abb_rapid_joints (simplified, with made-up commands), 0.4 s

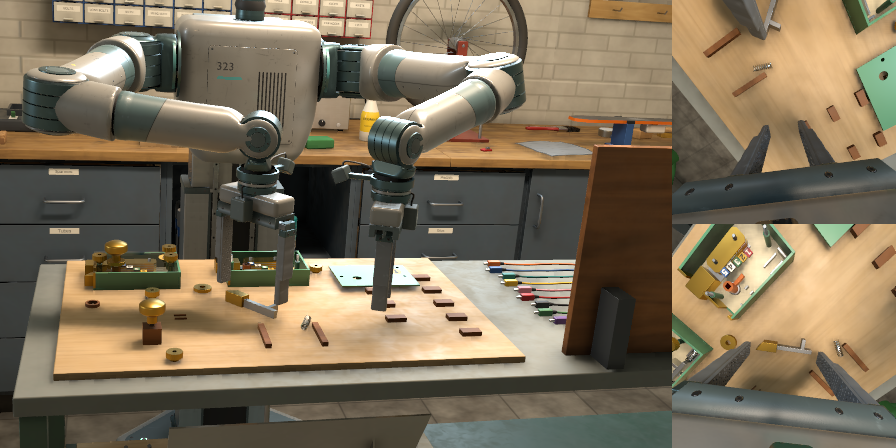R joints 88 23 -94 99 -93 86 -51, 592 -55 935, 0 0 -100, 79 62 0, 122. L joints 97 25 -106 82 -82 78 -58, 692 143 951, 0 0 -100, -92 39 0, 52. Torso joints 723. Base. Camera 2021 -291 1481, -93 24 -28, 23 97 7
T_ROB_R: MoveAbsJ [88.1,22.6,-93.8,99.3,-92.7,85.9,-51.2], v10, fine, tool0;
T_ROB_R: g_MoveTo 122.3;
T_ROB_L: MoveAbsJ [97.2,25.3,-106.4,81.9,-81.9,77.7,-58.1], v10, fine, tool0;
T_ROB_L: g_MoveTo 51.9;
Set_torso [723.3];
Set_base [0.0,0.0,0.0];

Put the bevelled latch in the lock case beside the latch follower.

T_ROB_R: MoveAbsJ [87.5,22.9,-93.9,99.5,-93.5,85.3,-51.0], v20, fine, tool0;
T_ROB_L: MoveAbsJ [97.0,25.2,-106.4,81.8,-82.0,77.6,-58.1], v10, fine, tool0;
Set_torso [724.3];
Set_base [0.1,-0.1,0.0];
